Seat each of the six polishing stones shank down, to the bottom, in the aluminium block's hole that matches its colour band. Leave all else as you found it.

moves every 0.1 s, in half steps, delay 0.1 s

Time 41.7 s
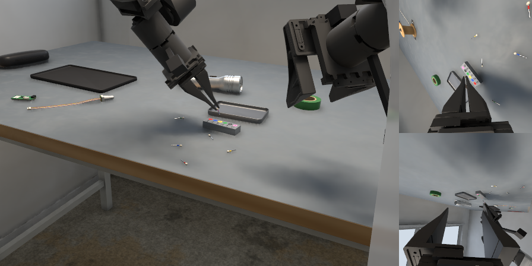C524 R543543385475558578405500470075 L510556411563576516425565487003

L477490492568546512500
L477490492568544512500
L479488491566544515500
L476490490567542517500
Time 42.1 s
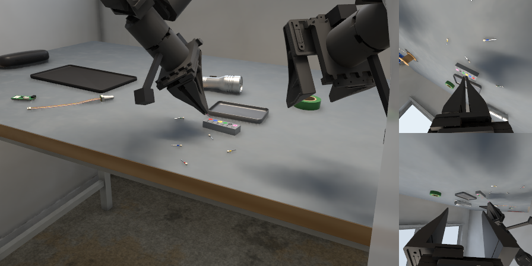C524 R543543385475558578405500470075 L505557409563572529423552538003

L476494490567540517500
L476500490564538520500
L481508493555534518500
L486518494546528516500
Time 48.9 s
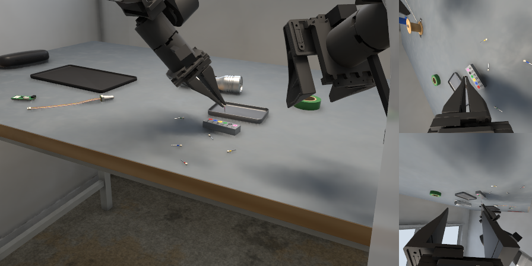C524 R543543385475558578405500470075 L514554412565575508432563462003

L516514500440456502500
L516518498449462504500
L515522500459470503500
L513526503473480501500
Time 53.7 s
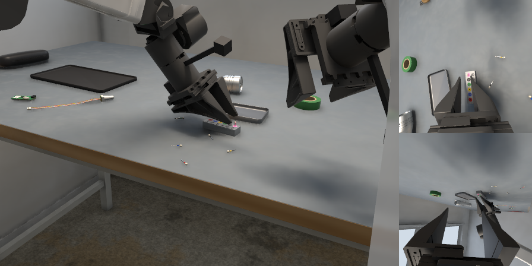C524 R543543385475558578405500470075 L518561413559581500449537423022

L480472489567528539500
L480484487566528544494
L480492489565528546500
L483494490563528549500
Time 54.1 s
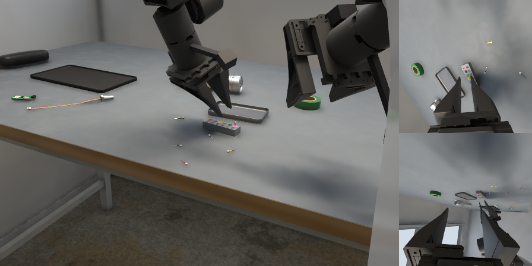C524 R543543385475558578405500470075 L514557411538588528426547452017

L483494490562528551500
L484494488560526550500
L484508486551524548500
L484524488541518544500
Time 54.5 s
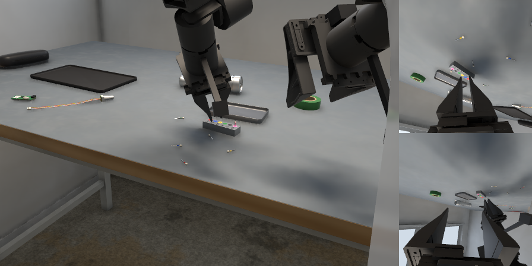C524 R543543385475558578405500470075 L510560409515580558406529484016

L490526493529512531500
L496530495518508520500
L495534491
R500500500
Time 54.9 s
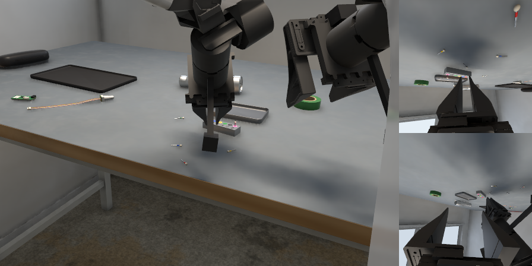C524 R543543385475558578405500470075 L508562407505568573401510497016

hold
hold
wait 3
L492532500502500506500
L491538505502498508500
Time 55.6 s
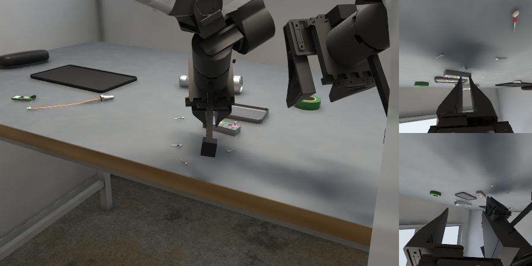C524 R543543385475558578405500470075 L508563407505568574400509498016

L490542503
L496536499
L500522500
hold
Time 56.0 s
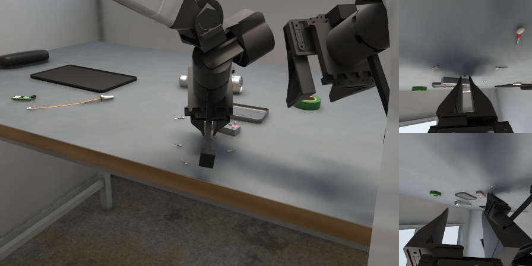C524 R543543385475558578405500470075 L507567407502567574400507497016

L494522500
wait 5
L494522500499500504490
hold
hold
L499520498
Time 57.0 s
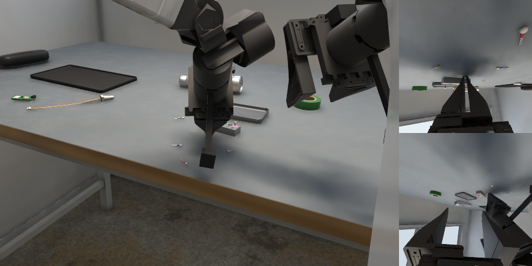C524 R543543385475558578405500470075 L507567408502567574400506497003

hold
hold
L488466501499492498500
L473422501499482496500
L432418488495462495500
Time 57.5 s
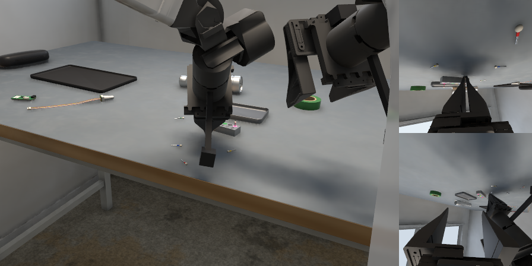C524 R543543385475558578405500470075 L505565407500567574400506494003

L396434485496442493500
L373454484502430493500
L372478486507430496500
L394520486506444500500
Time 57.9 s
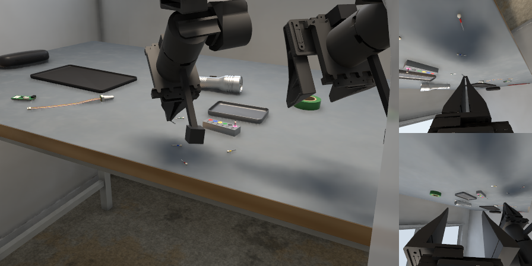C524 R543543385475558578405500470075 L485558403474570566410507457003

L420556487505460505500
L454558492504480505500
L477548500503492503500
L488534503
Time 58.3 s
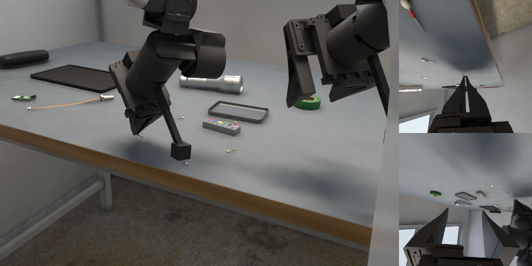C524 R543543385475558578405500470075 L473566400459568560422508438003

L488526501501498504519
L488518501500498506500
hold
L492514502
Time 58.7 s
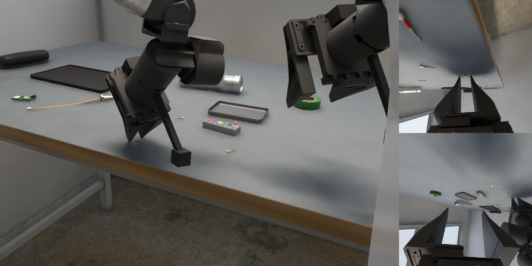C524 R543543385475558578405500470075 L472568400458568560423508437022

hold
hold
L494494502486508508500
L498476501471518514500
L501474502454530521500
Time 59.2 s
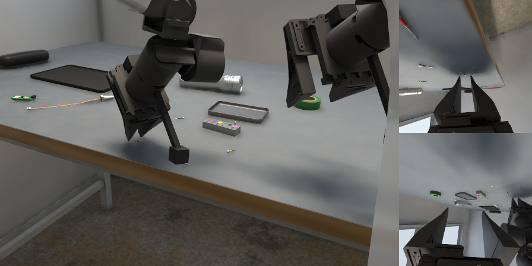C524 R543543385475558578405500470075 L472566400458570558420502440022

L500484500444540524500
L488494493437546522500
L476500482436550518494
L470504475437554513500
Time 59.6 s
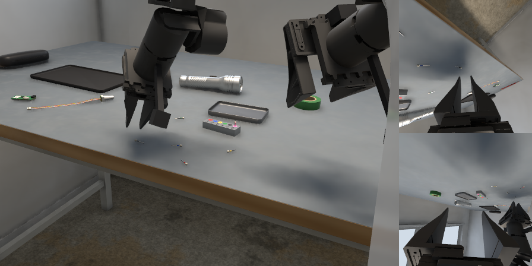C524 R543543385475558578405500470075 L471562400462583541409473469022

L470506475439556511500
L473508476441558504500
L478508479444558499500
L481508483446560494500
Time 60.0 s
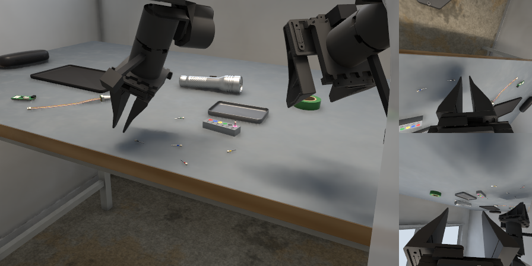C524 R543543385475558578405500470075 L466562395470593519408466519016

L483506484447562490500
L487506489450564483500
L491508490452564478500
L494508493458564474500
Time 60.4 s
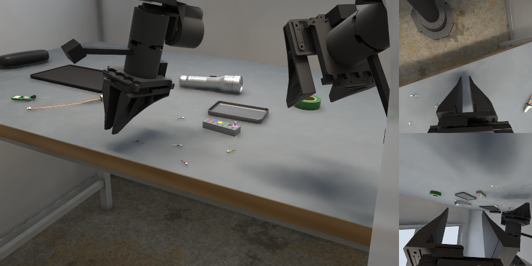C524 R543543385475558578405500470075 L464562392482598496425488565016

L499506496462564469500
L502500501465564464500
L507494504470564461500
L513488509477562455500
